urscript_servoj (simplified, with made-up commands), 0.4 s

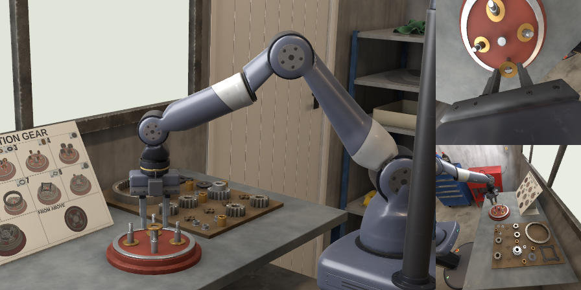R joints -37 49 66 0 65 80, 496 331 104, 0 0 -100, -67 -74 0, 38. Torso joints 542. Base. Camera -532 1414 673, 60 -76 -25, -78 -62 2
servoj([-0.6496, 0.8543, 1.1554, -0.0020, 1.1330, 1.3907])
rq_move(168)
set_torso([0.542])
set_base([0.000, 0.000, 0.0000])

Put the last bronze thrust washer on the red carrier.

servoj([-0.6493, 0.8864, 1.1757, -0.0021, 1.0807, 1.3905])
rq_move(252)
set_base([0.000, 0.000, 0.0001])
